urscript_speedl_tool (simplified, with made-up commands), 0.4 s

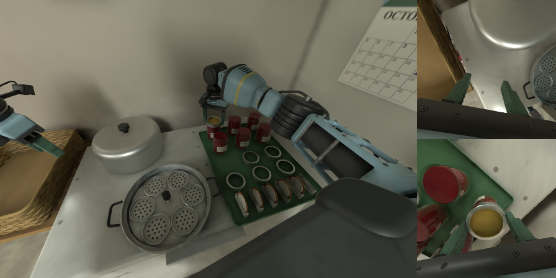R 25 389 549, 0 100 1, -94 -1 35, 71. L -439 289 272, 4 99 17, 95 1 -31, 58. Base. Camera 495, 0 68 74, 100 0 0

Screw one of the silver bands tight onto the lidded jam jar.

right: speedl(in_tool([0.000, 0.000, 0.001, 0.00, -0.01, 2.03]), a=5)
right: rq_move(113)
left: speedl(in_tool([0.000, 0.000, 0.000, 0.00, 0.00, 0.00]), a=5)
left: rq_move(121)
set_base([0.000, 0.000, 0.000])
